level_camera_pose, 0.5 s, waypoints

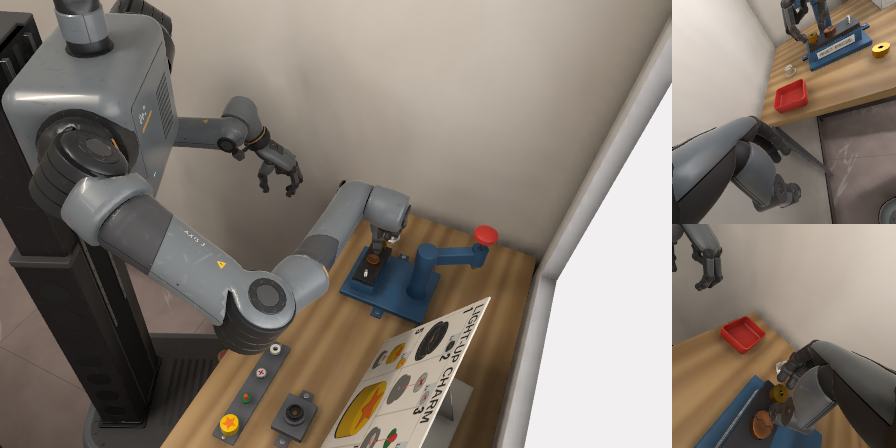R 152 846 791, -1 100 -1, 31 1 95, 31, tips 16 23 123, 26 70 124, 6 70 124, -13 40 63. L -90 888 994, -10 99 -1, -99 -11 -7, 40, tips 17 -18 123, 26 -75 124, 6 -75 125, -13 -40 67. Base. Camera 932, 5 71 70, 100 -6 0
R538712448499600499531501595031t500500500i500500500m500500500r500500500 L478722498490599499401489493040t500500500i500500500m500500500r500500500 B500500500

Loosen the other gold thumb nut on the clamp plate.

R538711449500600500598500519031r500500504 L478722499490599499401490493041r500500499
